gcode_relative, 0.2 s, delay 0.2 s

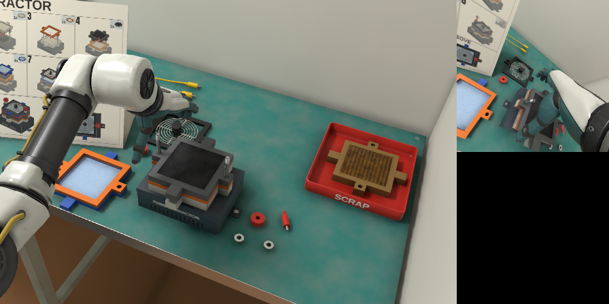R 456 -380 132, 0 1 -100, 100 0 0, 96, tips 16 -27 114, 21 120 115, 4 120 117, -12 121 112, -29 117 92. Base. Camera -126 -735 733, 68 25 -69, 39 -92 6

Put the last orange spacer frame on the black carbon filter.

G91 G1 X-21.9 Y31.7 Z-22.9
